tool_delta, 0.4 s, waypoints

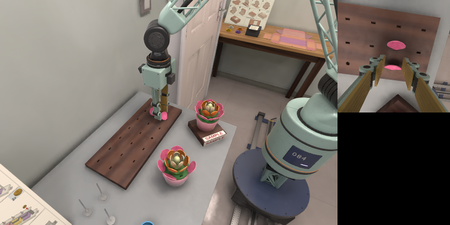R -20 576 623, 3 100 -2, 47 0 88, 45. Camera 636, 2 68 73, 100 -3 0

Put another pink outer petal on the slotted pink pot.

R500499462501501517499
